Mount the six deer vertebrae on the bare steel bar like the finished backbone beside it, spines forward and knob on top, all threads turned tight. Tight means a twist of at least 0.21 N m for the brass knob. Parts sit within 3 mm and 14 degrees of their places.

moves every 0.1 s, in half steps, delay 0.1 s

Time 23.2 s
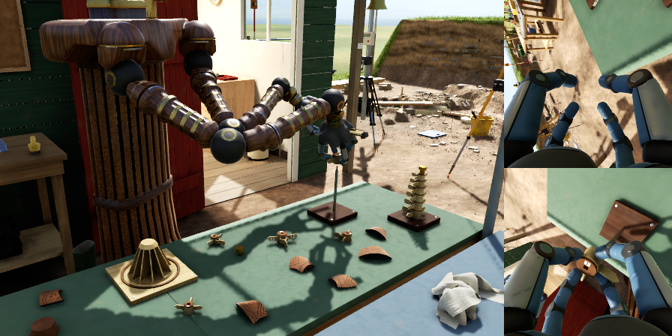C519 R585627656521584549406532485036t500473677i530500677m500529678r470501676e482592570 L586616724577564495451553430058t500539679i539500678m500461679r461500679e481601643

R497498499497502510500
R497498499496502508500
R496500501496504508500
R496508501498502507500m504487493r503499499
R498514501499502504500
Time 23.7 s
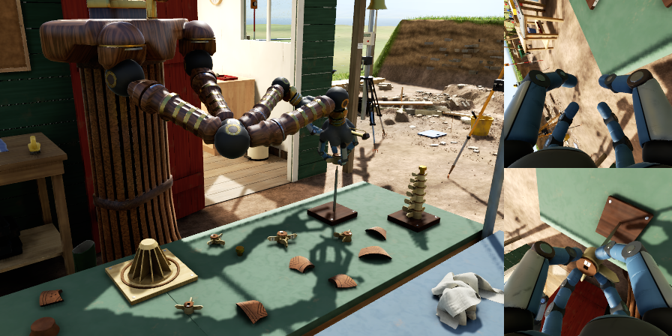C519 R584628656515587546404524487036t500473677i530501677m500529678r470501676e485589573 L586616724577564495451553430058t500539679i539500678m500461679r461500679e481601643

R498516501
R498516501i489502495m505488494
R497518499
R498522501
R499520503
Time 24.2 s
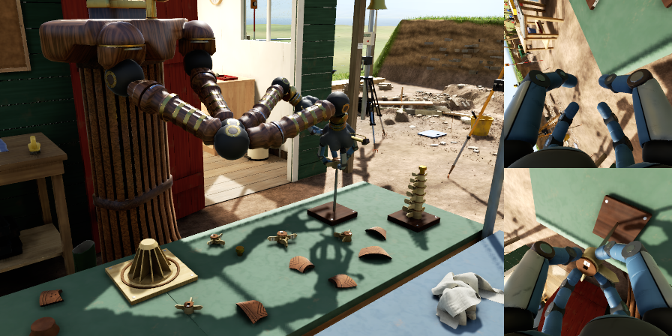C519 R584633655514588546403522488036t500473677i530500676m500529677r470500676e484590574 L586616724577564495451553430058t500539679i539500678m500461679r461500679e481601643

R499516503500500500500
R497518503
R497526503
R499540504
R498546505
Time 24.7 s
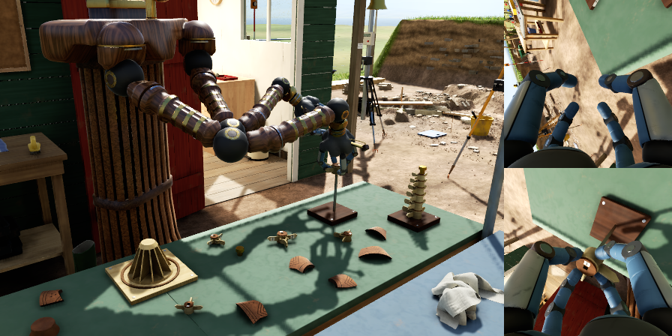C519 R584638655514588546403522488036t500473677i530501676m500529677r470501676e484592574 L586617724577564495451553430058t500539679i539500678m500461679r461500679e480601643

R498562505
R498576505
R498590505r502499500
R498598505
R498600505e489542529
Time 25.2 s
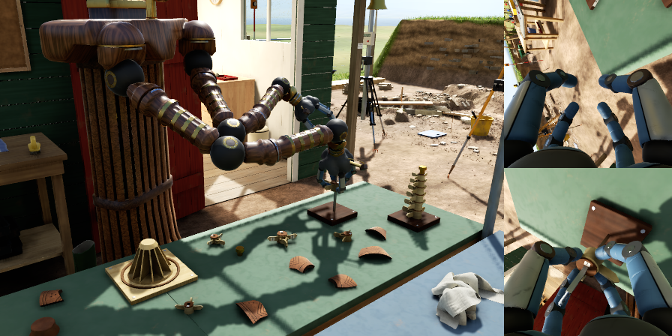C519 R584658655514588546403522488036t500473677i530501676m500529677r470501676e481600576 L586616724577564495451553430058t500539679i539500678m500461679r461500679e481601643

R498590505e492536531
R498566505e496524525
R498544505
R498528505t501506497r502498500
R498520507t500505498i492502497m504491496r502499500
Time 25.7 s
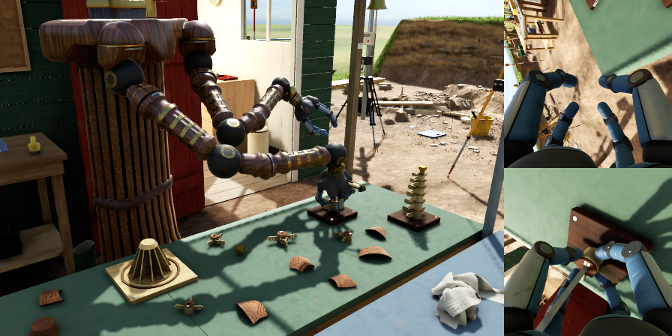C519 R584677655514587548403522488036t500473677i529501676m500529677r470501676e478608581 L586616724577564495451553430058t500539679i539500678m500461679r461500679e480601643

R498508507t500502499i497501499m501497499r501500500
Rt500499500i501500500m500501500r499500500
Rt500499500i501500500m500501500r498500500
Rt500498500i502500500m500502500r498500500
Rt500497500i502500500m500502500r497500500
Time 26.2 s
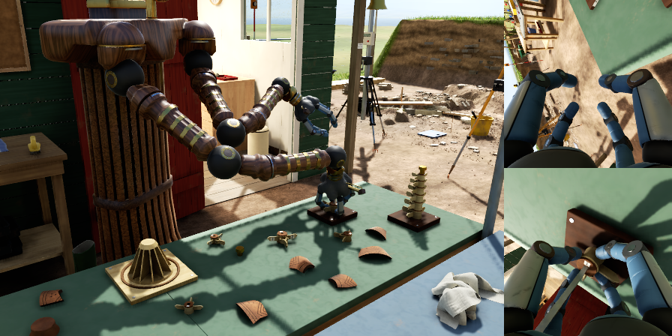C519 R584678655514586548403522488040t500472677i531501677m499531678r469501677e478609582 L586616724577564495451553430058t500539679i539500678m500461679r461500679e480601643

Rt500492500i507500500m500506499r493499500
Rt500489501i511500501m501510500r486499502
Rt500490501i509500502r487499502
Ri505499502m500506501r494499502
Ri504499502r500500501
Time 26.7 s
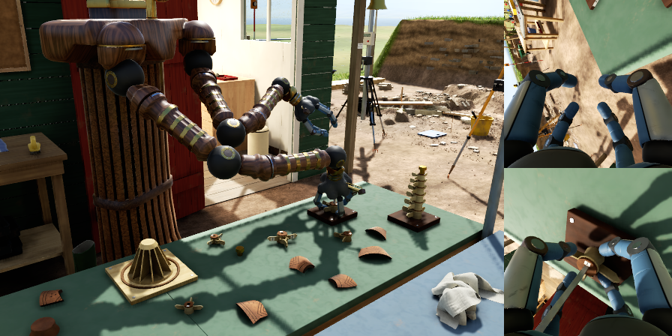C519 R584678655514586548403522489061t500460678i539501677m500541678r456500678e478609582 L586616724577564495451553430058t500539679i539500678m500461679r461500679e481601643

Ri505499502
Rr502500500
Ri506499502
Ri507499503
R498496505i508499503 L497500499
R494476494i509499503 L492506488492502501500
R491450480 L485514471482504502500
R488424466i501501500 L482520455473506503500e501470485
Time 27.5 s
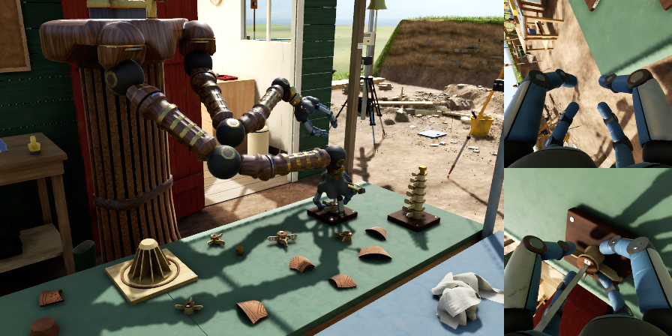C519 R584677654514587548403522488064t500458678i544499680m500542678r457500679e477609581 L586617722576564493451551429058t500539679i539500678m500461679r461500679e480601642

R483410457i497501499 L478524444468508505500e504464482
R477408449500508500500i496501498 L478526438465508508500
R469418443502516499500i497500499 L480528437466508512500
R453438434504524499500 L480528437467510516500
R440458428506532500500e423536438 L478528438468510518500
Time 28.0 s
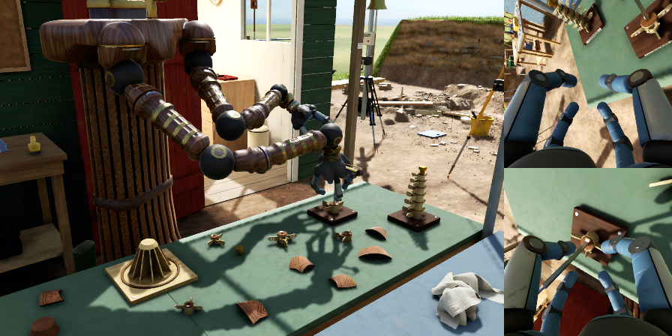C519 R579655642518587546403523494064t500458678i543500679m500542678r458500679e472604566 L580624707571563470444525421058t500539679i539500678m500461679r461500679e480592638

R431470425506536500500e408548446 L476528439469508520500
R428474424506536498500 L477528440471508521500
R428480424503536497500 L477528440475510524500
R430484423504536499500 L474528439475510526500e513472495
R431484421506536498500 L471530438476508528500e511470494
